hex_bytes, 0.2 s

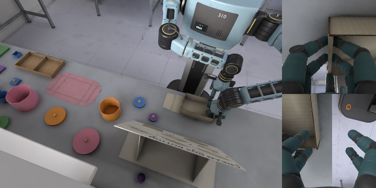R 380 716 487, 0 100 0, 35 0 94, 65, tips 19 -41 131, 19 41 131, -19 41 131, -19 -41 131. L 369 751 397, 9 97 23, -94 0 35, 0, tips 18 9 130, 19 -6 130, -19 -6 130, -19 9 131. Base. Camera 781, -1 82 57, 100 1 0

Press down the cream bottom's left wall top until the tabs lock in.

7FE80183F8008008006988008008008008008008008008008008008008037FE827800800800FEE80080E8078007E68208007E682080081B820800800800
